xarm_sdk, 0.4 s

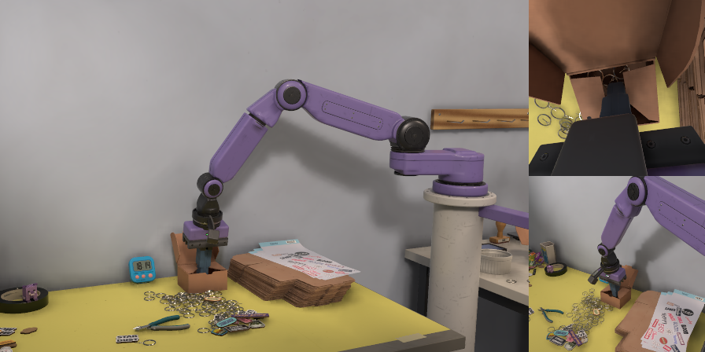R 555 -239 39, -1 -21 -98, -100 3 0, 0. Camera 1120 1184 497, -45 -88 -15, -89 45 2
arm.set_servo_cartesian([555.2, -239.3, 39.0, -179.9, -12.2, -91.8])
arm.set_gripper_position(0)

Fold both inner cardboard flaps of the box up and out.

arm.set_servo_cartesian([555.3, -239.4, 44.2, -179.9, -12.2, -91.8])
arm.set_gripper_position(136)
